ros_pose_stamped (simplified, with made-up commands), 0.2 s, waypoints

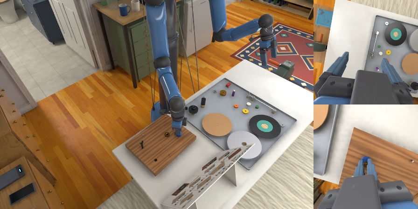R 477 -379 73, 4 3 -100, 63 -78 0, 13. L 524 260 284, 38 4 -92, 10 -99 0, 94. Base. Camera 1046 -868 1109, -58 36 -73, 59 81 -6
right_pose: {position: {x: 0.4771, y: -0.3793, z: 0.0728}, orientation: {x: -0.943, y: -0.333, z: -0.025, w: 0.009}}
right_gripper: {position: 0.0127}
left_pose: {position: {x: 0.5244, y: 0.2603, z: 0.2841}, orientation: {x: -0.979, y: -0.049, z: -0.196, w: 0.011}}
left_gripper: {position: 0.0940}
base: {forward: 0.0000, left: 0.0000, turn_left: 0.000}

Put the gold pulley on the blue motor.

right_pose: {position: {x: 0.4774, y: -0.3793, z: 0.0696}, orientation: {x: -0.943, y: -0.333, z: -0.026, w: 0.008}}
right_gripper: {position: 0.0005}
left_pose: {position: {x: 0.5245, y: 0.2602, z: 0.2841}, orientation: {x: -0.979, y: -0.049, z: -0.196, w: 0.011}}
